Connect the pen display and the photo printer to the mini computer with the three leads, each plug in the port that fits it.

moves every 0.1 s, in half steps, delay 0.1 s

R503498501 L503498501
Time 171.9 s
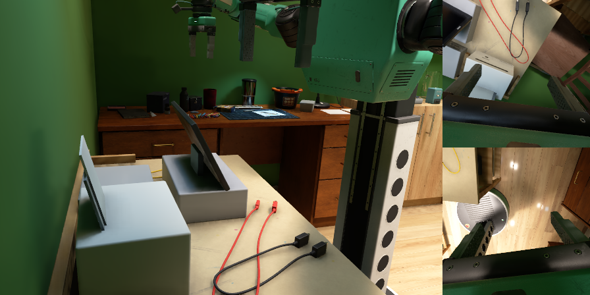C517 R483516578500600500445500584110e522470662 L519508384499600500555501416110e611466373

R502500499
R501502495497500499500
R502508487495502499500
R500514477495504499500e473530493
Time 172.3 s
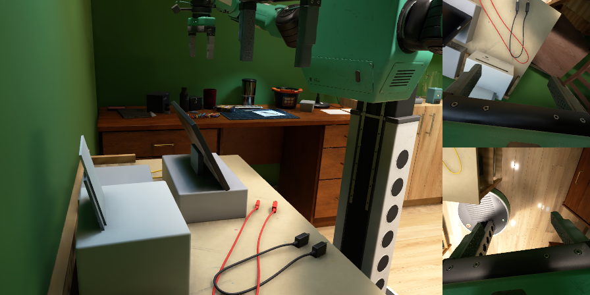C517 R483517577501600498446502584110e521470662 L519508384500600500555501416110e611466373

R499520466492504498500e461546488
R497522458488506495500e459548485
R497526446487506494500e450548478
R501530435487506494500e441552470
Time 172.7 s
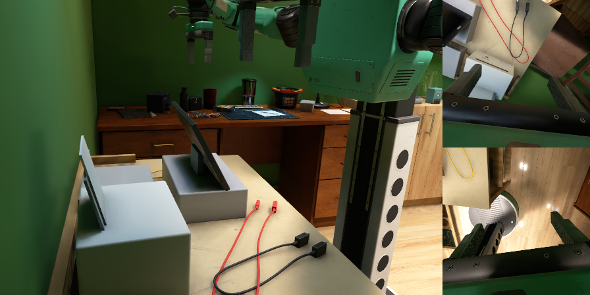C517 R482523567504599490450510586110e512480659 L519508384500600500555501416110e611466373

R504530424487506494500
R508528414487506494500
R512528405486504492500e425550442
R517526398489502493500e423538431
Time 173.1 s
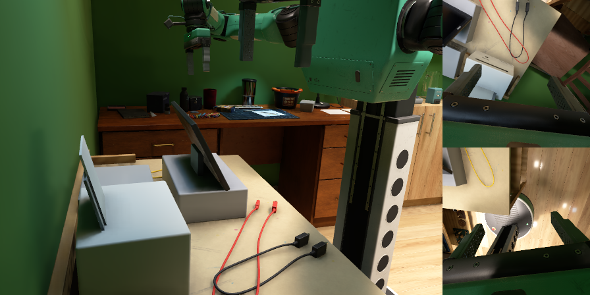C517 R483530549509598481454522586110e498491649 L519508384500600500555501416110e611466373

R524520394492502493500e421530419
R532518391494500494500e421526407
R537516393495500496500e427518401
R542514397e432504398
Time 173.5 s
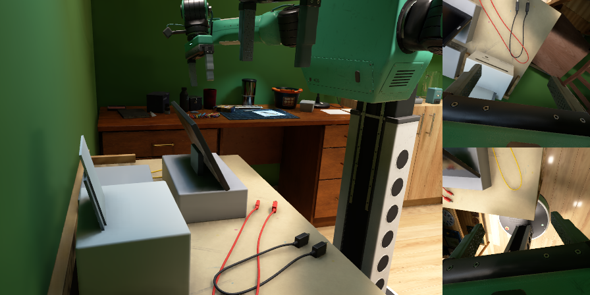C517 R489534525514596476456527585110e481497629 L519508384500600500555501416110e611466373

R546512404500498500500e438490397
R548510412502498503500e445480393
R548510419503498505500e454472393
R547512429504498507500e463466399
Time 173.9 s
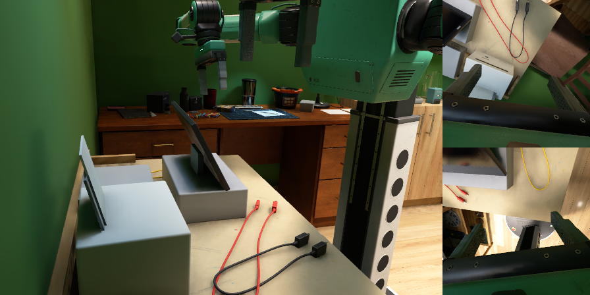C517 R498538505512597478454525585110e469493606 L519508384500600500555501416110e611466373

R544512440504498507500e471460401
R539514452505498509500e480460413 Le494508501
R533512460505500509500e489460416
R528508468505500509500e492460431
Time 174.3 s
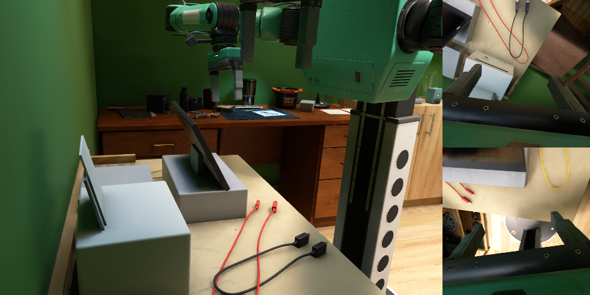C517 R506541493506598483452518586110e464483587 L519508383500600500555501416110e611466373

R524510477505500509500e496466440
R516508484502500508500e498472457
R512506489501500506500e500480468
R508504493502500503500e500486479
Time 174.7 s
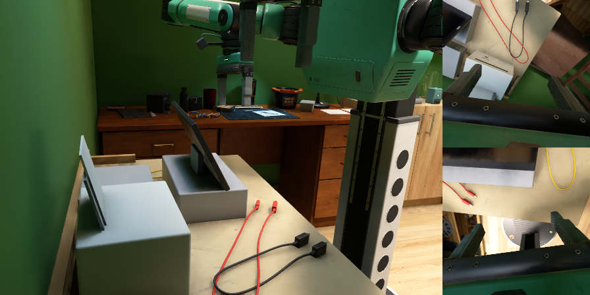C517 R510543489501599485452513586110e463477576 L519508384499600500555501416110e611466373

hold
R503498501
hold
hold
hold
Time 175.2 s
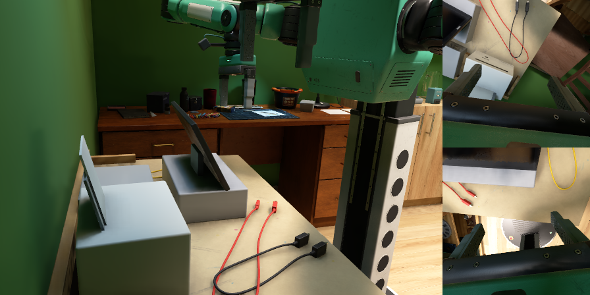C517 R511543488500599486451512586110e463476574 L519508383499600500555501416110e611466373

hold
hold
R502498503
R503498505
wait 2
R503502498498500501460 L503508512500496500460
R504504495497502502460 L504522523500492500460
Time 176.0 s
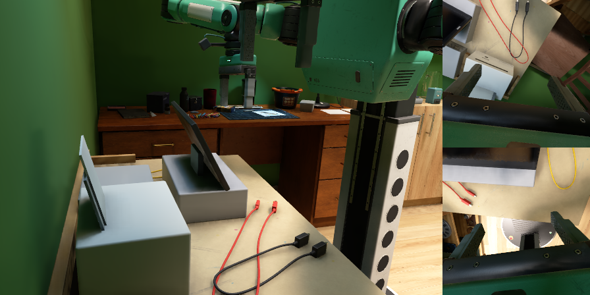C517 R511543488500599486451512587110e463476574 L519508384499600500555501416109e611466373

R505506493496502500460 L507544540500488500460
R508504493497502499460 L507560556500482500460
R505502497497500499468 L508570567500478500464
L509574571500478500500e484520500
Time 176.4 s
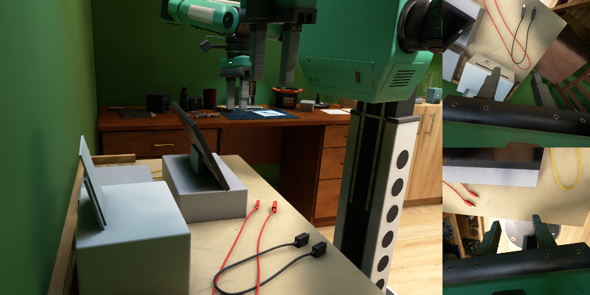C517 R512544487500599484453514587031e463477573 L520519393500600500564501423030e611471372

L509576571500478500500e484520500
L507576572500476500500e478524501
L509576571500476500500
L509576571500478500500
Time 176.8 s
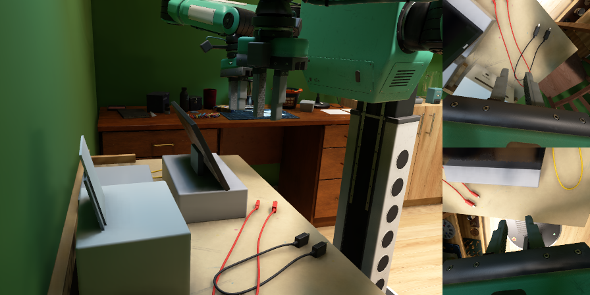C517 R512545487500599483452515587030e463477573 L522536408500600500577500436026e607476372

L508578574501476502500
L509580576501476502500
L510578573500476500500
L509576571500476500500e452536516
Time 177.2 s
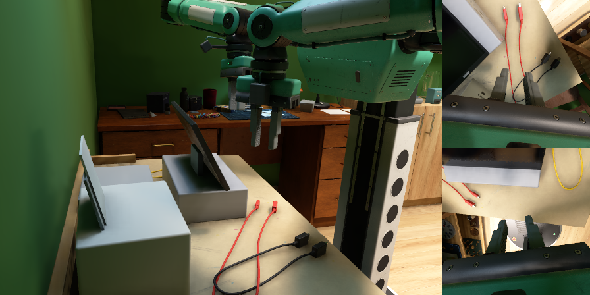C517 R512545487500599483452515587030e463477573 L523554424500600500587500450026e599484374

L508576569500476500500e452534516
L508574569500478500500
L509572568500478500500
L510566561500480500500
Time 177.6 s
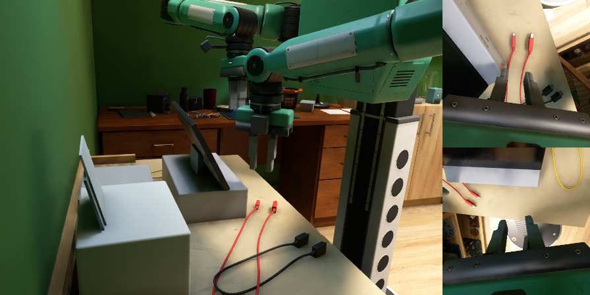C517 R512545487500599483452515587030e463477573 L525571439500600500594500466026e589492378

L505548545501486502500
L504528528501490502500
L504512511
hold
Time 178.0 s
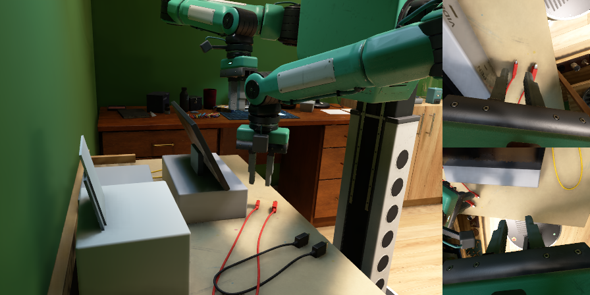C517 R512545487500599483452515587030e463477573 L526580448500600500597500477026e584498381

L501498502
L501498502
hold
hold
L503498501
hold
L503496501
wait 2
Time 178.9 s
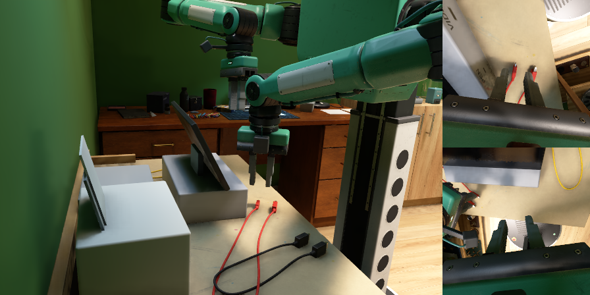C517 R512545487500599483452515587030e463477573 L526580448500600500597500476026e584498381

hold
L501508502
L501518502498500501500
L502528503
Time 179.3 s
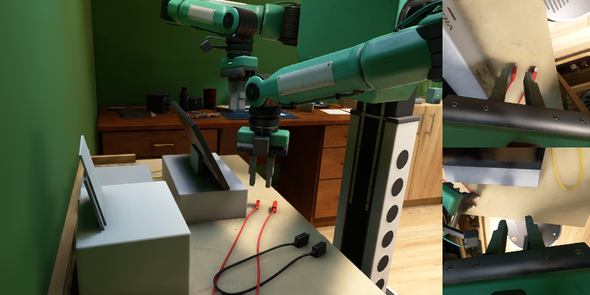C517 R512545487500599483452515587030e463477573 L526582448500600500597500476026e584499381

L502534503
L501536502
L500534500
L501524502
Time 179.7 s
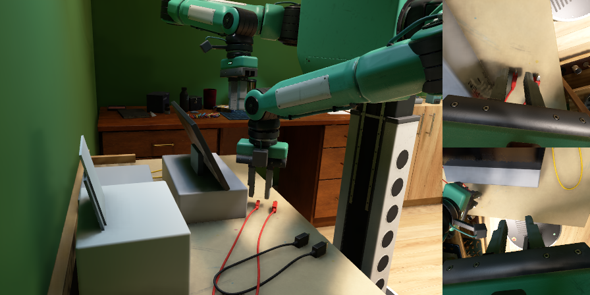C517 R512545487500599483452515587030e463477573 L526590448500600500597500476026e583503382

L503514501
L503506501
hold
hold
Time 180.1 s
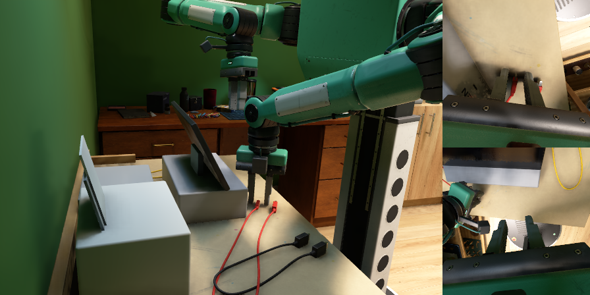C517 R512545487500599483452515587030e463477573 L526592448500600500597500476026e583505383

L500498500500500500474
hold
hold
hold
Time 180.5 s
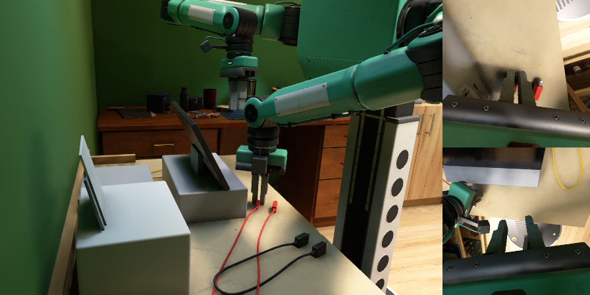C517 R512545487500599483452515587030e463477573 L526592448500600500597500476007e583505383

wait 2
R502498499498504501500 L503488501
R502498499494506501500 L503476501499498498500
R503498498489510502500 L505464501500490493500
R502498496485514502500 L507458500502478487500e495474499
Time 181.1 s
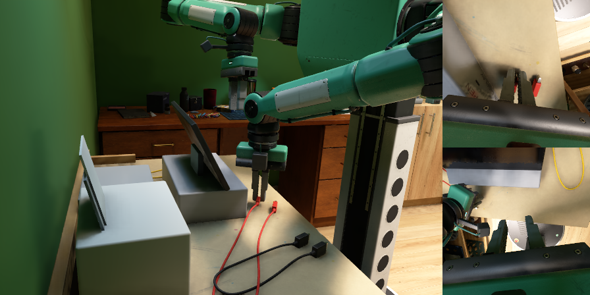C517 R512544486498598479456518588030e463478574 L526588448502600500598498480007e583502382

R506502490482516501500 L512462500501462478500
R510508485484514500500 L516468500503448468500
R514514476486512499500 L518474499506442466500
R519518468486512499500 L516478500507440468500
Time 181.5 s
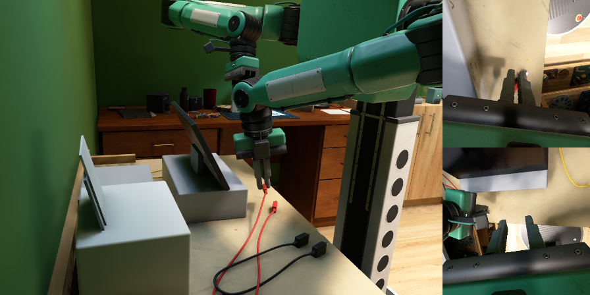C517 R513546483495594468466529589030e463481574 L529581448522597507596478515007e582500383

R520522467487512501500 L516482500508436470500
R519522468489512504500 L514482501511434471500
R517522469488512507500e501524458 L512484500516436475500
R518524471488510507500e505524456 L508484502518438478500e523512491
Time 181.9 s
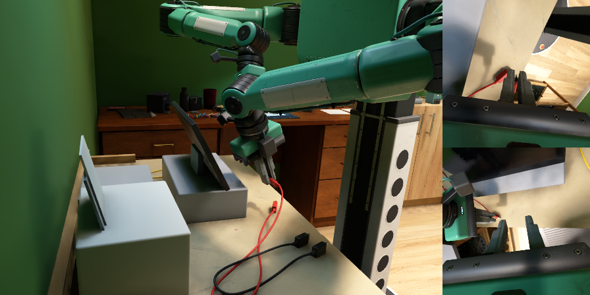C517 R517552475489591460473536589030e463487566 L531577448534589529572455553007e587503381

R518524471489510509500 L506486506520436479500e543514482
R516522472491508508500 L502488508522436483500e552524482
R518524471491506505500 L499490510526434485500
R518526471492502502500 L493490511528436488500
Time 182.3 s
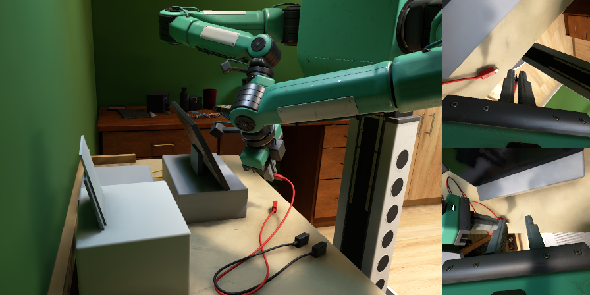C517 R520557469482587454477541588030e464493556 L532575449525577559533436570007e598507376

R519526473494498501500 L484496509530436492500
R520526475493498500500 L473500509532436495500
R519524473493496500500 L464506505532436500500
R517526474495496499500 L460510502531442501500
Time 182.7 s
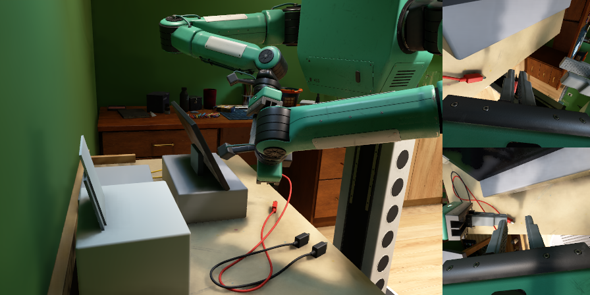C517 R524563462483585450475545586030e466500550 L526575450494560580497420560007e612515374

R518524476495496499500 L466508501524456502500
R518524478495498499500 L478504501515470503500
R513516483496498500500
R508510491497498499500 L498500504
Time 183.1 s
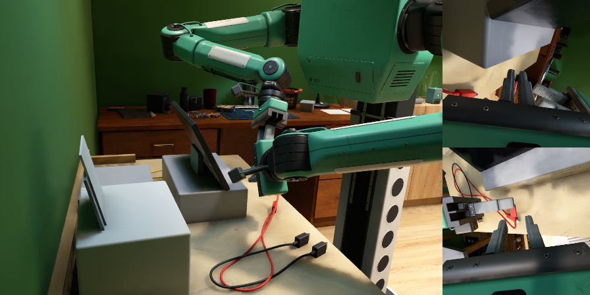C517 R527569457484583447474548584030e468506546 L521576450474549583485413547007e619521375

L500498504500500500500
R501500502
hold
L501498502
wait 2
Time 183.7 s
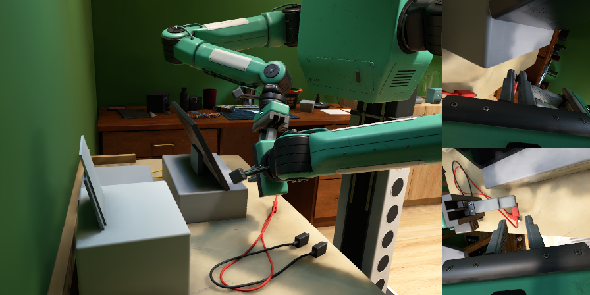C517 R528569456485583446473549583030e468506546 L521576450474549583485413546007e619521375

L500498504
L499498505
hold
hold
hold
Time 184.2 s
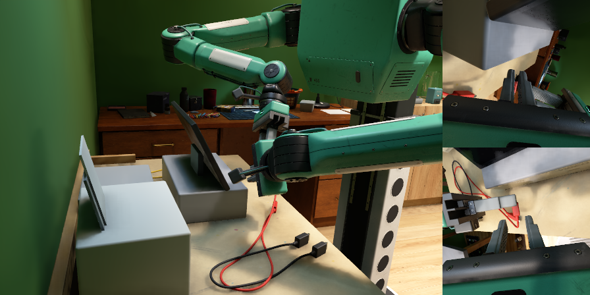C517 R528569456485583446474549583030e468506546 L520576450474549583485413547007e618521375

R499504498
R497510495500502500500
R496520489
R495528484499502498500
R495528484
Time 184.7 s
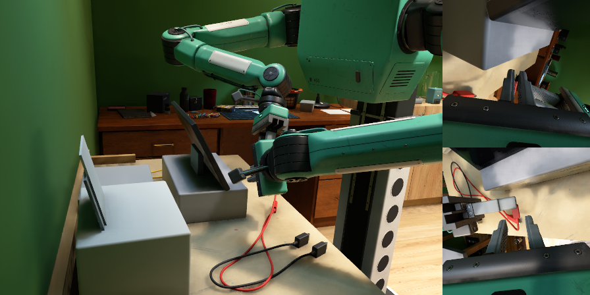C517 R527573454485583447474549583030e469509545 L520576450474549583485413547007e618521375

R496524486
R497518490e506504490
R500510496
R499502498
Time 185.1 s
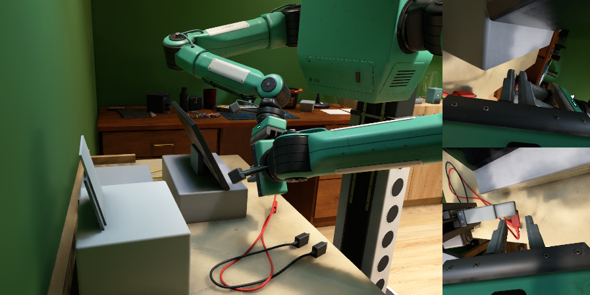C517 R526578451485583447475549583030e470511543 L520576450474549583485413547007e618521375

R501500502
hold
R502498503500502500470
hold
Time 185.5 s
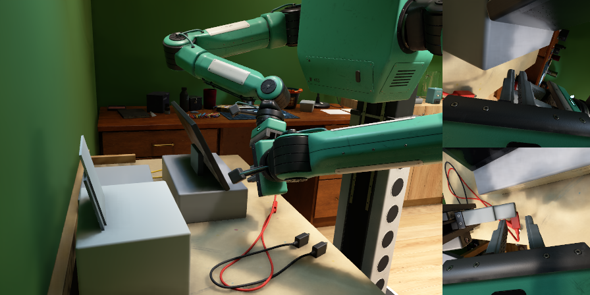C517 R526578451485583447476549584020e470511543 L520576450474549583485413547007e618521375

hold
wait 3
L501498502500500500521
hold
hold
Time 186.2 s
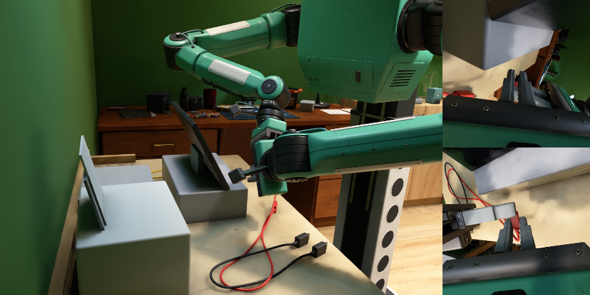C517 R526578451484583447476549584012e470511543 L520576450474549583485413546025e618521375

hold
L502496499
L504490491
R499500503504498502500 L509482476
